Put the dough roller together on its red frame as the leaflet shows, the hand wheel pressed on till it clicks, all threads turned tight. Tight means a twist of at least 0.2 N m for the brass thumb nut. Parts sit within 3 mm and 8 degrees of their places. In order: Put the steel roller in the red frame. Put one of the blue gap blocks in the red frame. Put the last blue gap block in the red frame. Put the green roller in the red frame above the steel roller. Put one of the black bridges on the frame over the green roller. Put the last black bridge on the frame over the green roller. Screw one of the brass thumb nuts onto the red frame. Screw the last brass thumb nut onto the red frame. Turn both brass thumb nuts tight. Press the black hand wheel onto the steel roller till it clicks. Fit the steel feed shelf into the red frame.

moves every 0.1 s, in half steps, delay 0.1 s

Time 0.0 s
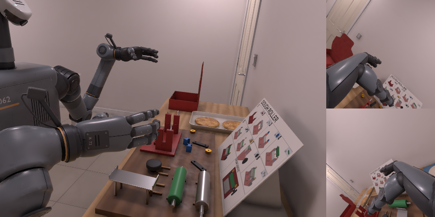C520 R481550368521514597598489481096t517487622i529606624m506607625r482607621e381605314 L479535519566515427425514435096t517513622i529394624m506393625r482393621e398614520

hold
B500500505
B500500517
L500500502 B500500535
R501500504 B500500552
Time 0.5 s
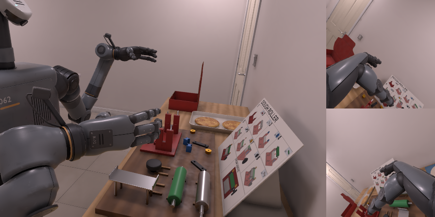C520 R483550371518514597598489483096t517487622i529606624m506607625r482607621e383605314 L476534522568515429427514433096t517513622i529394624m506393625r482393621e397614521

L497500505 B500500564
B500500569
B500500569
B500500564
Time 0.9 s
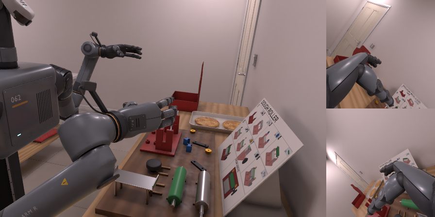C520 R491550395499514599599489502096t517487622i529606624m506607625r482607621e402605319 L456535542581515443441514421096t517513622i529394624m506393625r482393621e380614525

B500500556
B500500543
L502500498 B500500527
B500500510
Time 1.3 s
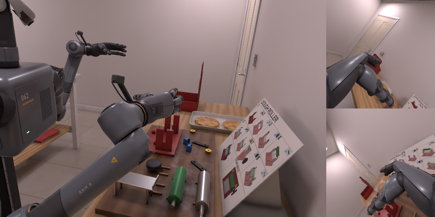C520 R495550415484514598598489518096t517487622i529606624m506607625r482607621e420605327 L437535555589515456454514412096t517513622i529394623m506393625r482393621e363614526

R501500494 L503500496
hold
hold
hold
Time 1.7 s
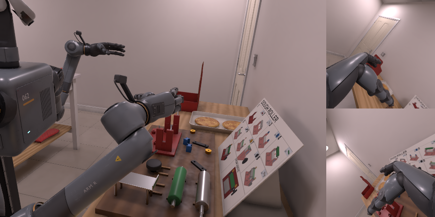C520 R495550415483514598598489518096t517487622i529606624m506607625r482607621e422605328 L437535554589515457455514412096t517513622i529394623m506393625r482393621e361614526

hold
hold
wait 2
Lr501511502
Lr504542495
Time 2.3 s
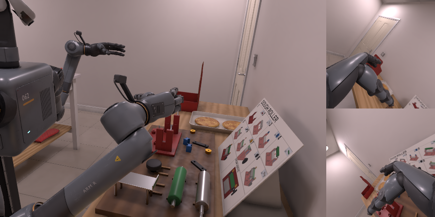C520 R495550415483514598598489518096t517487622i529606624m506607625r482607621e422605328 L437535555589515457455514412096t517513622i529394623m506393625r482393621e361614526

Lr505563468
Lr504551450
Lr501523457
hold
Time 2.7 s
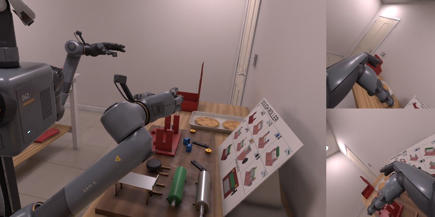C520 R495550415483514598598489518096t517487622i529606624m506607625r482607621e422605328 L437535555589515457455514412096t517513622i529394623m506393625r487460582e361614526

Lr500501493
Lr500499495
R499484494509500504500 L507494497493504494500t500494502i499506501m500506500
R497460487524500511500 L517486495481510486500t500489502i499511501m500512500
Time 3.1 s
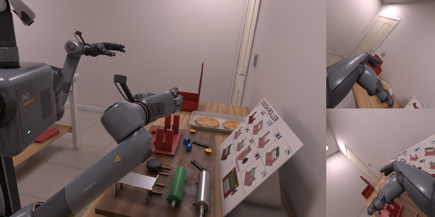C520 R495550415483514598598489518096t517487622i529606624m506607625r482607621e422605328 L437535555589515457455514412096t517513622i529394623m506393625r487461569e361614526

R497434475539500518500 L526480493466518477500t500488501i499511500m500512500
R498414463552500525500 L534474493457524471500t500488500i499512500m500512500
R498408451559500529500 L536468495449528469500t500490500i499505500m500511500
R500412443563498530500 L535468497447528470500t500495500i499506500m500505500
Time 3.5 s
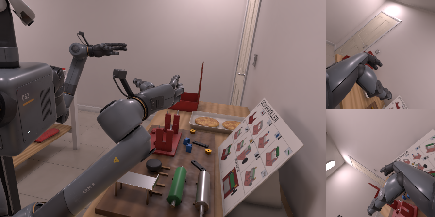C520 R494536410483485597599497517096t517487622i529606623m506607625r482607621e422607330 L442530553583490445445503416075t517499624i528408624m506407625r487460567e369617525

R501418435563494532500 L535470499447530472500i500501500m500501500
R505424427563492532500 L534472503445530472500t500487499i499507500m500505499r500500499
R508432424561490531500 L534474505444530474500t500498500i500502500m500502500r500499500
R510440422561490531500 L535478507444532476500t500491500i500506500m500506500r500500499e566510477
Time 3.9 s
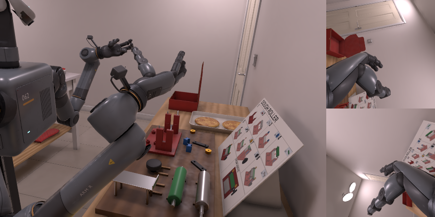C520 R495514393490436576596513524096t517487622i529606623m506607625r482607621e421610335 L450521553561446442425484436057t517488624i527415625m506415624r487460566e385621521

R511448419560488533500 L536480512443534480500t500505500i500499500m500499500r500500501e565508475
R513460417560486533500 L538484512444534482500t500504500
R517468418561486531500 L542488513444534482500
R519476418561484531500 L544492513444536484500
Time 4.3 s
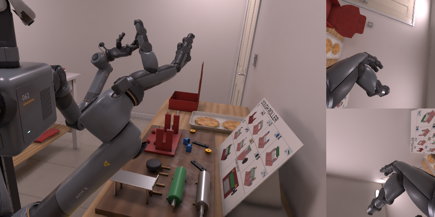C520 R498503374504408540588522542096t517487622i529606623m506607625r482607621e420610333 L457516556537417459409476466059t517491624i527415625m506415624r487460567e399622516

R521486419559482533500 L550496515443536488500
R523494421559482533500 L552498513443536488500
R524504423559482531500 L557502510443538490500
R525512428561482531500 L562506505444538492500
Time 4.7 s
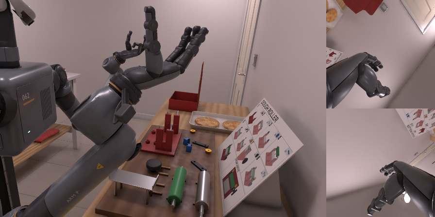C520 R504500355525403500576519562096t517487622i529606623m506607625r482607621e416606326 L468515560520403491402479503061t517492624i527415625m506415624r487460567e408622510

R526520434559482531500 L567510502446538495500
R525526438559480531500 L572512499446540495500e542494466
R526534442559480533500 L577516494444542496500
R527540450559482533500 L581518486445540499500
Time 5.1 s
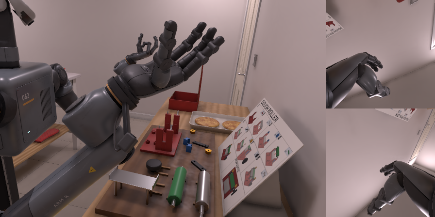C520 R510504342546417469564507577096t517487622i529606623m506607625r482607621e412602319 L481517561518404521406490534061t517492624i527415625m506415624r487460567e415621505

R523546458559482531500 L584520479447540499500e512498490
R520550465559482531500 L587524473447542501500
R520556474559482533500 L591526466446544505500
R517558479557482532500 L591526454446542505500
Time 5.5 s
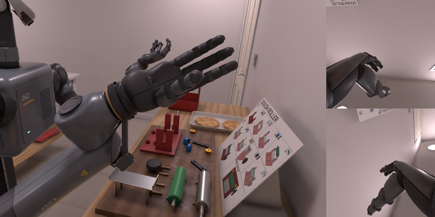C520 R516515331569450448553485584096t517487622i529606623m506607625r482607621e406596312 L500522558528419551421511560061t517492624i527415625m506415624r487460567e420620501

R513564484558482535500 L594530442445542507500
R509566494558484535500 L594532434449542510500
R505568503558484537500 L591532427450542512500
R501568513557484539500 L588532422452542512500
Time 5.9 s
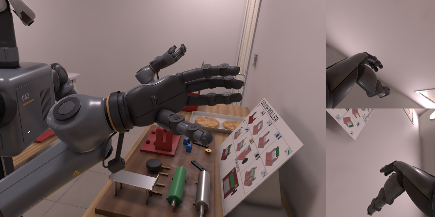C520 R521532328585499447549460578096t517487622i529606623m506607625r482607621e400590307 L523530545553449568443538573061t517492624i527415625m506415624r487460567e423618501

R496568518555486538500 L581532415454540513500
R489570522555488540500 L577532408456538515500
R484570529555488542500 L571532405457534518500
R476566536552488544500 L565534403459534518500
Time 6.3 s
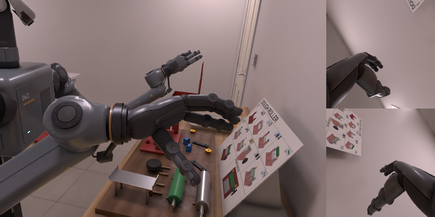C520 R520547332584538462554447566096t517487622i529606623m506607625r482607621e397587305 L539537529573474564458556571061t517492624i527415625m506415624r487460567e424614508

R469566542551490548500 L558536398463532521500
R462564543549490549500 L553536393465530521500
R453562547547490551500 L546534389467528522500
R447556548544492552500 L538534387466528524500
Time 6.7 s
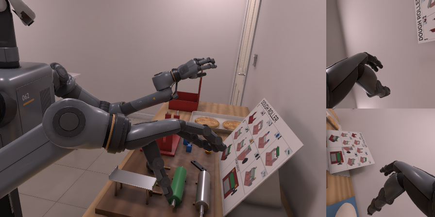C520 R513563341566574490568446550096t517487622i529606623m506607625r482607621e394584304 L553546507587502549463570562061t517492624i527415625m506414624r487460567e429606516

R448544542535494546500 L532534386468526524500
R456532534525496536500 L528536387470524526500
R471520521515498524500 L522538384472524527500
R488508508 L516538383474522527500
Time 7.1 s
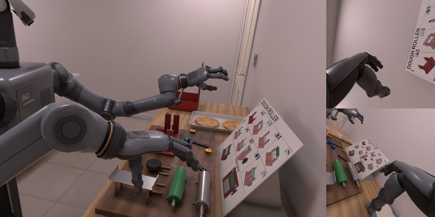C520 R501574352536592515583461540096t517487622i529606623m506607625r482607621e392584303 L561556479591531526460577549061t517492624i527415625m506414624r487460567e438601510

L508540383475520530500
L504542384477518532500
R500498500500500500500 L497546387479516532500e525486460
L491548388481514533500e524488456
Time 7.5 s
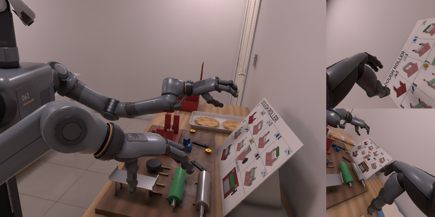C520 R500575352534593516584462540096t517487622i529606623m506607625r482607621e392584303 L563566453584553506449575541061t517492624i527415625m506414624r487460567e444598502

L485550388482510535500e521492449
L480552392482508535500e518494444
L473556394486506538500
R500500500 L468560399488504538500
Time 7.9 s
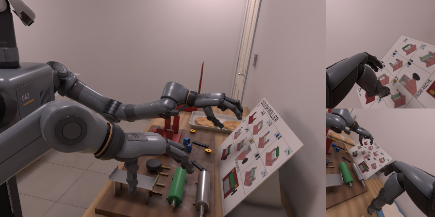C520 R500575352534593516584462540096t517487622i529606623m506607625r482607621e392584303 L559578429568573492433565536061t517492624i527415625m506414624r487460567e447596490

L461564402492500539500e512486451
L456570407495496542500e517474467
L449574414497492542500e521464476
L442580425501486543500e523456480
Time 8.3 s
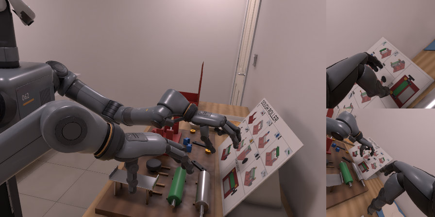C520 R500575352534593516584462540096t517487622i529606623m506607625r482607621e392584303 L551591410547588488418548532061t517492624i527415625m506414624r487460567e450594483

L448574446504482538500e522454482
L458558467506484530500e511474476
L475536484507488518500e503492476
L489514494
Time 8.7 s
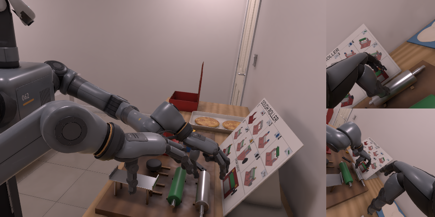C520 R500575352534593516584462540096t517487622i529606623m506607625r482607621e392584303 L539608397521598495405522520061t517492624i527415625m506414624r487460567e453586477

L496502499500500502500
L500498500
Li500501500
L500508500t500495500i500505500m500505500
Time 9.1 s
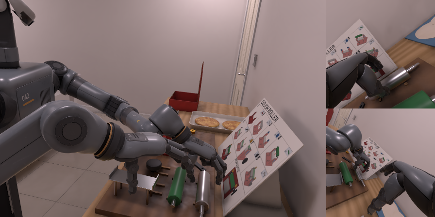C520 R500575352534593516584462540096t517487622i529606623m506607625r482607621e392584303 L538609397520598496404520519061t517492624i527415625m506414624r487460567e453586476

L496526501502500498500
L496534501i500505500m500505500
L496534501t500496500i500505500m500505500
L498528500t500496500i500505500m500505500
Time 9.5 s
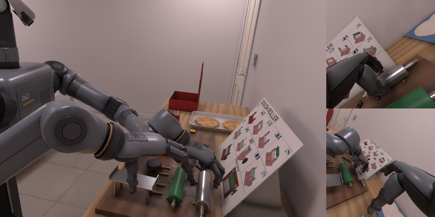C520 R500575352534593516584462540096t517487622i529606623m506607625r482607621e392584303 L538613397520598497404521520052t517488624i527420625m506419624r487460567e452588477

L500522500t500496500i500505500m500504500
L500514500t500496500i500505500m500504500
Lt500496500i500505500m500504500
Lt500496500i500505500m500504500
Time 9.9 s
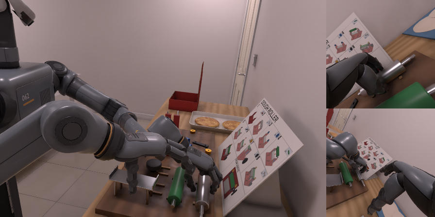C520 R500575352534593516584462540096t517487622i529606623m506607625r482607621e392584303 L537618397521598497404521520040t517483624i526426625m506425624r487460567e451590477

Lt500496500i500499500m500504500
Lt500501500i500499500m500501501
Lt501478495i499512497m500509497r500500498
Lt504459484i498523493m500519492r500500497
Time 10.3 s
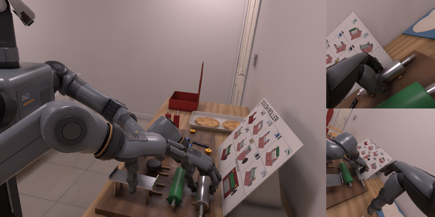C520 R500575352534593516584462540096t517487622i529606623m506607625r482607621e392584303 L537618397520598497404521520038t517481624i526427625m506427625r487460567e451590477

Lt507448474i498528490m500525488r500500497
L500486502500500498500r500500497
L497466505t507449474i498529490m500526488r500500497
L491438523499500496500r500500497
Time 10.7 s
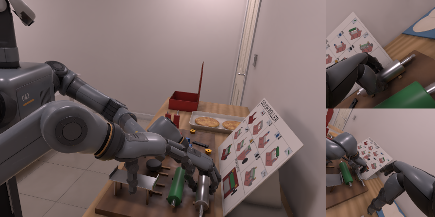C520 R500575352534593516584462540096t517487622i529606623m506607625r482607621e392584303 L537618397521598497404521520033t516478623i526429624m506429624r487460564e451590477

L482414547496500489500t508449474r500500497
L472408574495500485500e497500581
L466416593495500485500t510449473r500499497e488504596
L464428603495500485500e475510599
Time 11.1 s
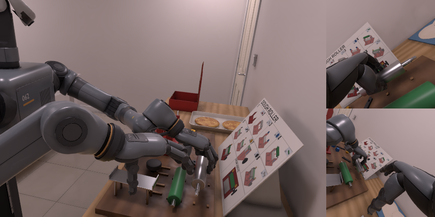C520 R500575352534593517584462540096t517487622i529606623m506607625r482607621e392584303 L533601409529596494406529519032t515478623i526430624m506429624r487459560e451590493

L463434607495500483500e467512597
L461440610497498485500r500499498e459510596
L460446614499498487500e452506594
L460454614498500491500e443502596
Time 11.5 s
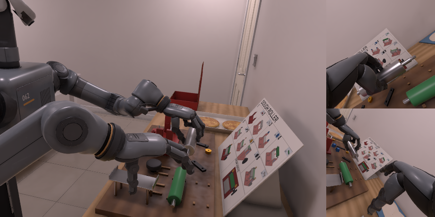C520 R500575352534593517584462540096t517487622i529606623m506607625r482607621e392584303 L527589428538592492410539518032t516478623i526430625m506429624r487458557e445592508

L459462616499500494500e438496593
L458470620
L458478620
L462498615502500500500
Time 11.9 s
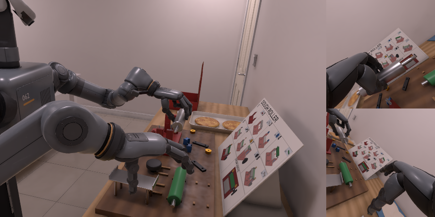C520 R500575352534593517584462540096t517487622i529606623m506607625r482607621e392584303 L517581456543590491412544517032t516478623i526430625m506429624r486458556e426592532

L463520607504500503500
L473540582
L484550546
L494540517e467508509
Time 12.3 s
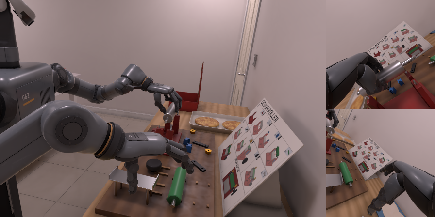C520 R500575352534593516584462540096t517487622i529606623m506607625r482607621e392584303 L510587476542591492411542518032t516478623i526430625m506429624r486458556e408593542

L499516504
hold
hold
hold
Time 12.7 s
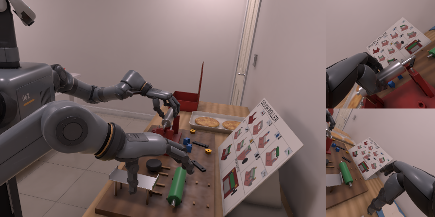C520 R500575352534593516584462540096t517487622i529606623m506607625r482607621e392584303 L510591477542591492411542518032t516478623i526430625m506429624r486458556e407593543

hold
L498500502498498502500
L497504504495498503500t510449473r500499500
L497508504496498501500
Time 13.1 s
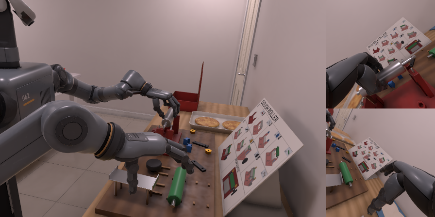C520 R500575352534593516584462540096t517487622i529606623m506607625r482607621e392584303 L510591478541591492411542517032t516478623i526430625m506429624r486458556e407593543

L498510502
L498518500
L498526500
L498530500
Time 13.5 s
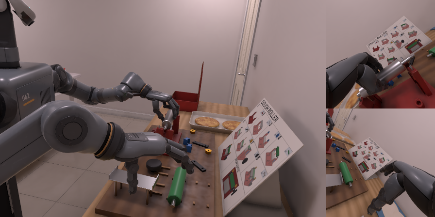C520 R500575352534593516584462540096t517487622i529606623m506607625r482607621e392584303 L510594478541591490411542516032t518478624i526430625m506430624r486457556e405595542

L498532500
L498532500
L498530502
L498530502
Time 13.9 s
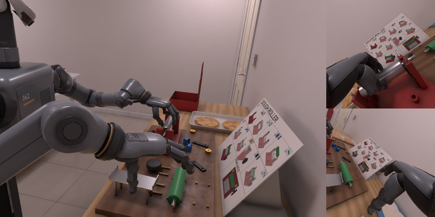C520 R500575352534593516584462540096t517487622i529606623m506607625r482607621e392584303 L510601478541591490411542516032t517478624i526430625m506429624r486457556e402598541

L498528500
L498520500
L498512500
hold
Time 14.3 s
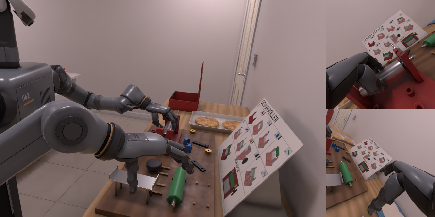C520 R500575352534593516584462540096t517487622i529606623m506607625r482607621e392584303 L510608478541591490411542517032t517478624i526430625m506429624r486457556e400601540

hold
hold
L498500500t505471491i499515496m500514495
L498502500t500499500i500501500m500501500
Lt500501500i500499500m500499500
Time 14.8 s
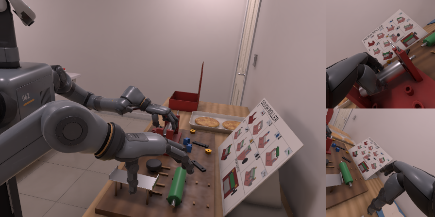C520 R500575352534593516584462540096t517487622i529606623m506607625r482607621e392584303 L510609478541591490411542517034t516480624i526429625m506429624r486457556e400601540

L496498501t500501500i500498500m500499500
L489482504t500501500i500498500m500499500
L483462505t500502500i500498500m500498500
L487444505500494502500t501508499i501493500m500492500r500502504
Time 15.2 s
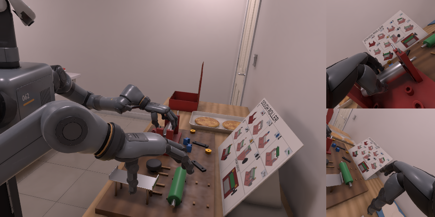C520 R500575352534593516584462540096t517487622i529606623m506607625r482607621e392584303 L508605478541591490411542516039t516482624i526426625m506427624r486457556e399600541

L500438502501486506500t501510500i501489500m500487500r500503506e540474504
L525450499501466513500t500507500i501492500m500491500r500502507
L545468499502448519500t500502500i500497500m500497500r500501506
L558486496499442522500m500501500r500500504
